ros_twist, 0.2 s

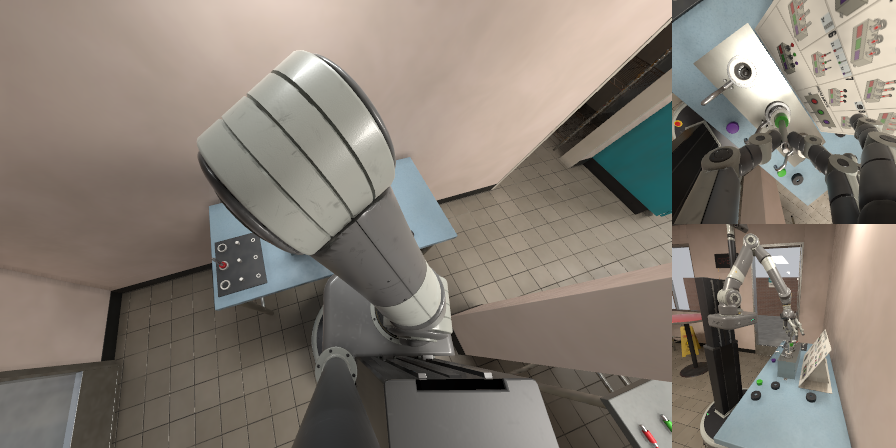R 415 214 244, 25 -9 -96, 90 -36 26, 6, tips 0 -15 175, 30 95 177, 0 14 177, -30 96 176. Base. Head 0 63. Camera 3 156 944, 45 0 -89, -1 -100 0

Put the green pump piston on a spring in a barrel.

twist: {linear: {x: 0.016, y: -0.009, z: -0.003}, angular: {x: 0.09, y: 0.21, z: 0.00}}
gripper: {position: 0.000}
thumb: {thumb_x: 0.000, thumb_y: 0.000, thumb_z: 0.000}
index: {index_x: 0.000, index_y: 0.000, index_z: 0.000}
middle: {middle_x: 0.000, middle_y: 0.000, middle_z: 0.000}
ring: {ring_x: 0.000, ring_y: 0.000, ring_z: 0.000}
cmd_vel: {linear: {x: 0.000, y: 0.000}, angular: {z: 0.00}}
head: {pan: 0.00, tilt: 0.00}
